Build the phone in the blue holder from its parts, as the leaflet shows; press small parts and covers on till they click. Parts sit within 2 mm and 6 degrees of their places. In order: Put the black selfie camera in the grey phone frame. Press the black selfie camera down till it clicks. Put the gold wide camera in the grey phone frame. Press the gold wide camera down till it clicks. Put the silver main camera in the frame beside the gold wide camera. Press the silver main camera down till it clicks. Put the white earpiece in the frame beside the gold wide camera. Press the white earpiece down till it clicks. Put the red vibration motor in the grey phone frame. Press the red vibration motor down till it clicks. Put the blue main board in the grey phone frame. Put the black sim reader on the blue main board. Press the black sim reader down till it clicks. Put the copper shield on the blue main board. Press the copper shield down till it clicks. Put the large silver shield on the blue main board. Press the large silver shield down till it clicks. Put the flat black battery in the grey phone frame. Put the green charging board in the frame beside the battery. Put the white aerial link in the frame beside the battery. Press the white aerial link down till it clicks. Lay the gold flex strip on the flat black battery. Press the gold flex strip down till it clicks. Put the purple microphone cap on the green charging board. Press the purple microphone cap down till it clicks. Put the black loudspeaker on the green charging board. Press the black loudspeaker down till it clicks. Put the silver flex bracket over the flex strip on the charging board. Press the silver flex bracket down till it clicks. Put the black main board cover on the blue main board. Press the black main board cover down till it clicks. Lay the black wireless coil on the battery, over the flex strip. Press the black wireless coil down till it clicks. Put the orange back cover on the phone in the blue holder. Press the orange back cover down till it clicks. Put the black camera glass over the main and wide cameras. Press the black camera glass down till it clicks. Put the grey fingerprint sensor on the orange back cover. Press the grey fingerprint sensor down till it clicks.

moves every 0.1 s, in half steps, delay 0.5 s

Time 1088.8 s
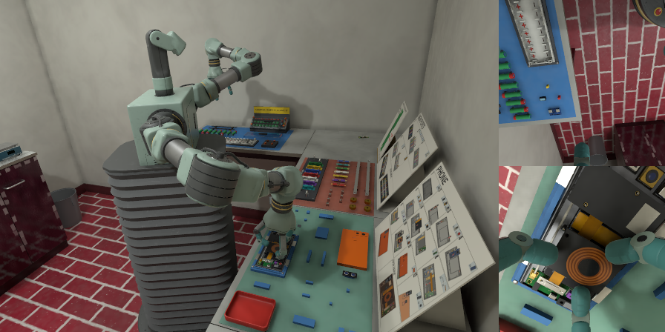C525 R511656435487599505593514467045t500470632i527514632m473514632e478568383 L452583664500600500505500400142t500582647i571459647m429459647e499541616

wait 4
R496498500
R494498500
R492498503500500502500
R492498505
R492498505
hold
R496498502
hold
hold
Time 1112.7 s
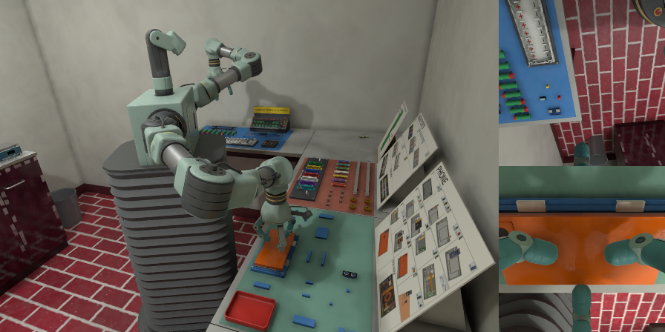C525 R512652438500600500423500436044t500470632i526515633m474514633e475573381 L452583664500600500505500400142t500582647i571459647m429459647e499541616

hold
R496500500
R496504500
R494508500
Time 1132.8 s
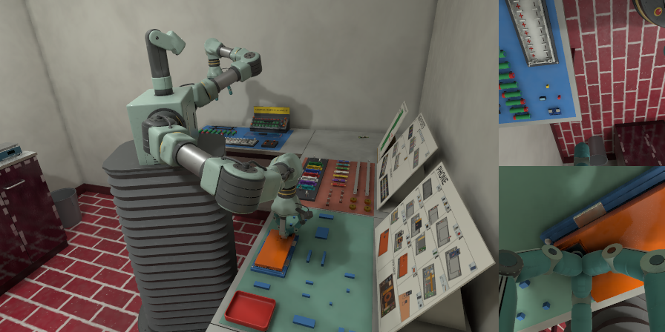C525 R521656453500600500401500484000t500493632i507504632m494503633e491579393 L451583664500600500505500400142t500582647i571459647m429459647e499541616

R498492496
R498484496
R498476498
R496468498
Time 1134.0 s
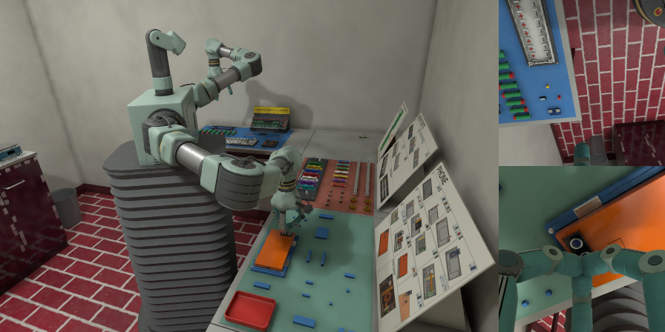C525 R521650453500600500401500484000t500493632i506503633m495503633e490576392 L452583664500600500505500400142t500582647i571459647m429459647e499541616

R507500512500498500500t500498499i500500498m501500498e515498513
R516502527500496500500t500493500i506503499m494504499e530494526
R534506550500492500500t500490501i509505500m490506500e549498547
R545508571500492500500t500492500i508505500m491506500e563506564
R554512582500490500500
R552518581m498501500
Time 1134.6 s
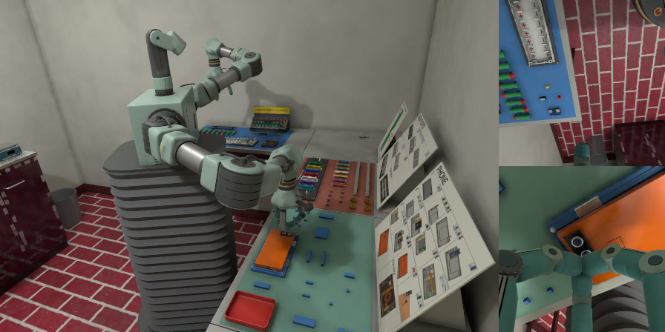C525 R521650453500600500401500484000t500492633i507503633m494503634e490575392 L452583664500600500505500400142t500582647i571459647m429459647e499541616

R538526559i500501500
R520528535500498498500
R507520512
hold
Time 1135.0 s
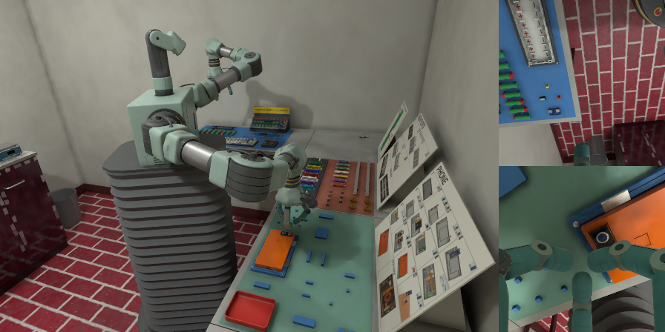C525 R526651460500600500402500481016t500483633i514507632m486508633e497575398 L452583664500600500505500400142t500582647i571459647m429459647e499541616

R498502498
hold
hold
R498510498
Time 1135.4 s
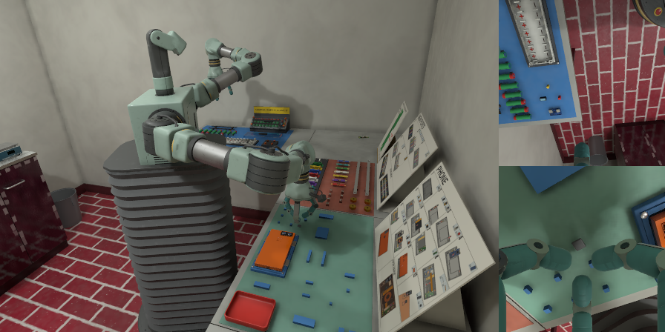C525 R534655471499600500402499478020t500482632i516509632m484509633e506578409 L452583664500600500505500400142t500582647i571459647m429459647e499541616

R498522498
R498530498502502500500
R500526498
R498520498
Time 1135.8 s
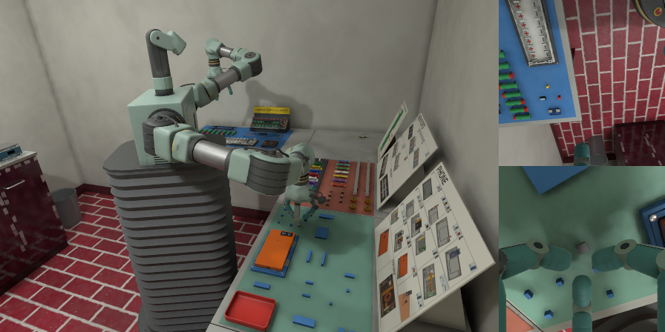C525 R534656472500600500403500478020t500482632i515509632m484509633e506579410 L452583664500600500505500400142t500582647i571459647m429459647e498541616

R498512498
R498508498
hold
hold
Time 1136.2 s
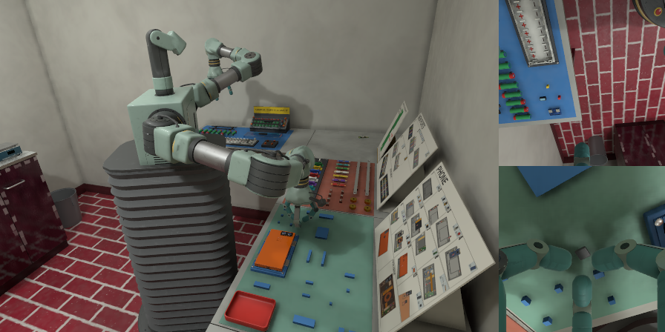C525 R534660472500600500403500478020t500482632i515509632m484509633e506581410 L452583664500600500505500400142t500582647i571459647m429459647e498541616

hold
Rt500504501i497498501m504498500
Rt500505501i496498501m504497500
Rt500505500i496497500m504497500
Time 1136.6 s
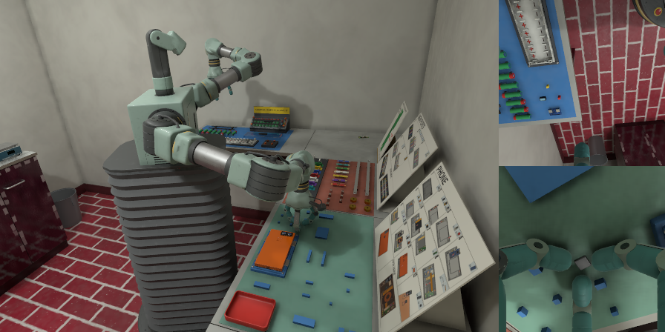C525 R534663471500600500402500478020t500482632i515509632m484509633e506583410 L452583664500600500505500400142t500582647i571459647m429459647e499541616

Rt500505500i495497500m505497500
Rt500505500i495497500m505497500
Rt500499500i498499500m500500499
Rt500501498i498499497m502498497
hold
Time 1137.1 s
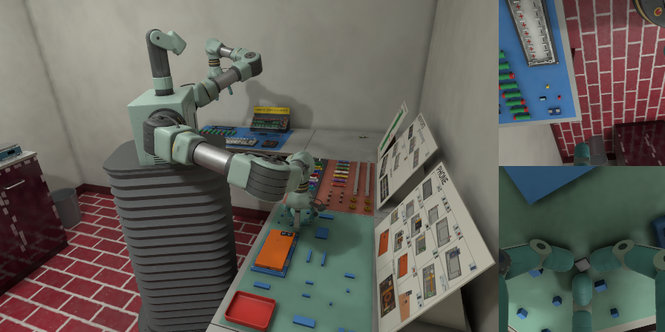C525 R534663471500600500402500478015t500485633i514508633m487508633e506583410 L452583664500600500505500400142t500582647i571459647m429459647e499541616

Ri498499498
R498498500m502499499
R498496500
R498494500
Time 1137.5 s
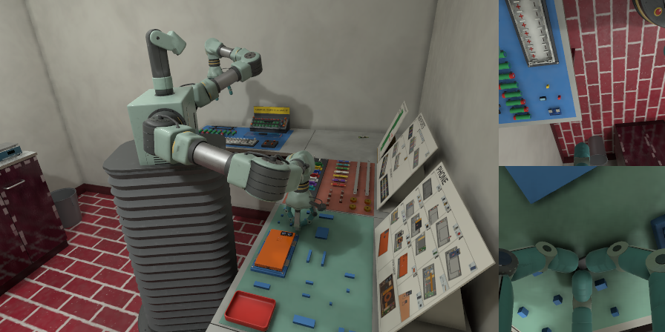C525 R534662471500600500402500478009t500488634i511506634m489507634e506583410 L452583664500600500505500400142t500582647i571459647m429459647e499541616

R498490498
R498488498
R498488498
hold
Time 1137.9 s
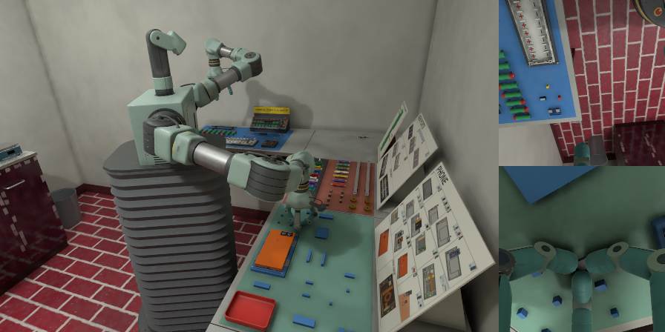C525 R534663471500600500402500478010t500487633i511506632m489506632e506583410 L452583664500600500505500400142t500582647i571459647m429459647e499541616

hold
hold
R498482498
R494466494
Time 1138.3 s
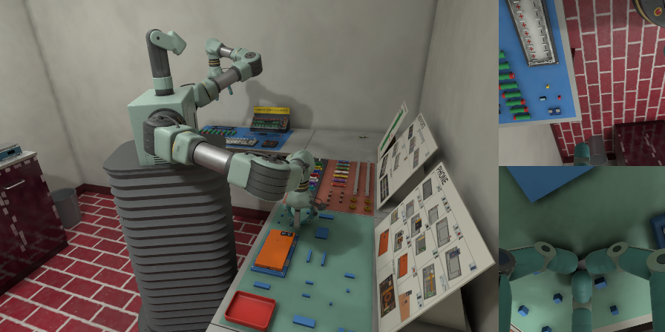C525 R534662471500600500402500478009t500487633i510506632m489507633e506583410 L452583664500600500505500400142t500582647i571459647m429459647e499541616

R480450473500504500500
R460448449500506500500
R438462420502508500500
R425478405504508498500
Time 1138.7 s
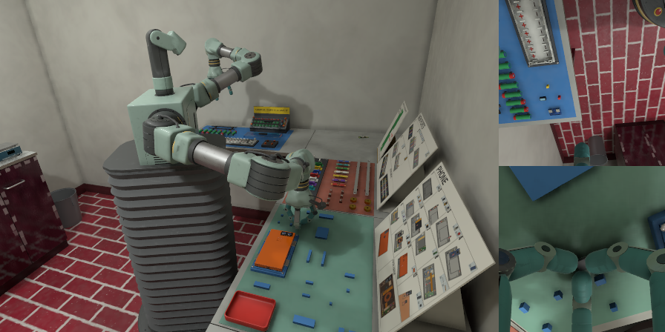C525 R534661472500600500402500478009t500487633i510506632m489507633e506582410 L452583664500600500505500400142t500582647i571459647m429459647e499541616

R423494401504508500500
R429500409502506500500
R447506432502504500500
R465512456
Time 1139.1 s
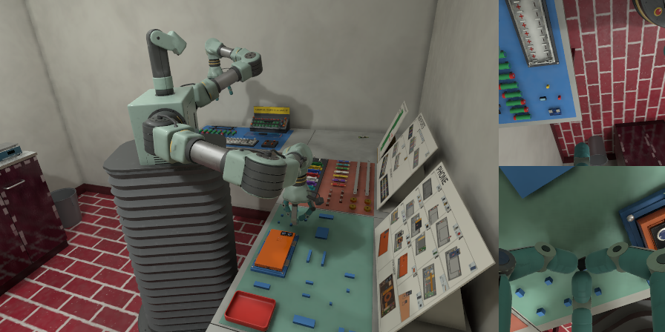C525 R532655468500600500402500480009t500487633i510506633m489507633e503579406 L452583664500600500505500400142t500582647i571459647m429459647e498541616

R481510479
hold
hold
hold
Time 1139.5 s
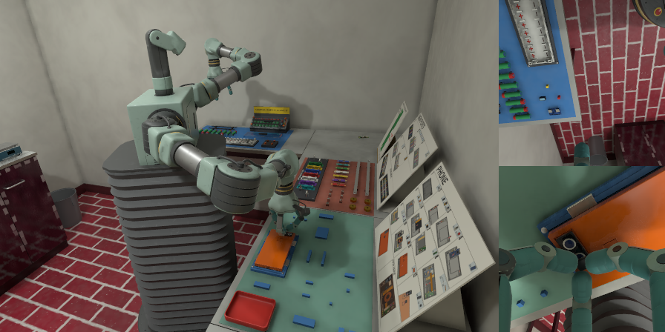C525 R518652451501600502401502485009t500487633i510506632m489507633e488577390 L452583664500600500505500400142t500582647i571459647m429459647e498541616

hold
R498502500498500502500
R500508500498498504500
R500510500
